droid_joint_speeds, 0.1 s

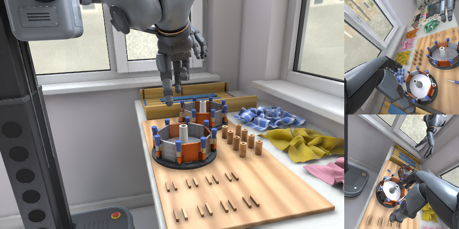R joints -8 130 -47 116 6 43 46, 350 -404 232, 1 0 -100, 33 94 0, 82, tips 16 -3 124, 28 96 125, 6 96 125, -13 40 66. L joints 76 55 -76 105 -106 47 -158, 499 -30 275, 1 -1 -100, -65 76 -1, 96, tips 17 13 122, 29 -106 123, 6 -107 125, -18 -107 121. Torso joints 757. Base. Camera 236 -916 368, 20 92 -34, 97 -23 -4

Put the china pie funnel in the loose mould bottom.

done
